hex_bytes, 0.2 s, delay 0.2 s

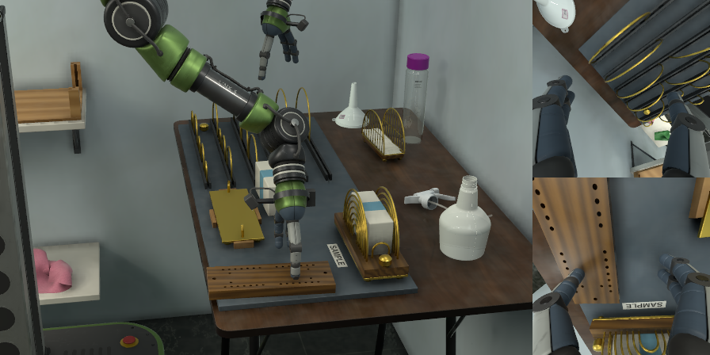R 49 846 1454, 1 100 -4, -14 4 99, 104, tips 0 -62 146, 12 60 147, -12 60 147. L 32 701 2158, 3 100 2, -52 3 -85, 126, tips 0 75 145, 12 -74 147, -12 -74 147. Base. Camera 888, 0 43 90, 100 -1 0

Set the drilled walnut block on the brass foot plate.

88F6C37C88098038552E58007E17F18008008008008008007F68067F9800800800000800800800800800800800800800800800800
